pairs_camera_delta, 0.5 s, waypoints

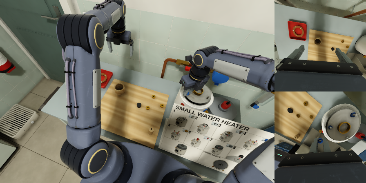R 247 4 665, 0 56 83, 94 -27 19, 17. L -90 -221 755, 0 57 82, 96 22 -15, 110. Base. Head 20 56. Camera 811, 0 -56 -83

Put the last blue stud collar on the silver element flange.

R: position x=+116 y=-19 z=-7 rotation rx=+0.0 ry=+0.2 rz=-0.1 grip=-10 | base forward=+0 left=+0 turn_left=+0.0 | head pan=-0.2 tilt=-0.1
